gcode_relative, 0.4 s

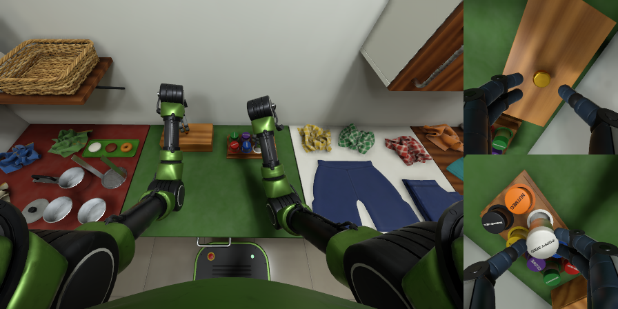R 602 -132 933, 0 0 -100, -84 55 0, 33, tips 0 -25 145, 12 25 147, -12 25 147. L 672 232 938, 0 0 -100, 94 35 0, 45, tips 0 32 145, 12 -31 146, -12 -31 147. Base. Head 0 57. Camera 105 0 1565, 54 0 -84, 0 -100 0

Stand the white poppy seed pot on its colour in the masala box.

T1 G91 G1 X0.7 Y-0.4 Z-14.1 A0.0 B0.0 C0.0 S18.0
T2 G91 G1 X0.0 Y0.0 Z0.0 A0.0 B0.0 C0.0 S45.5
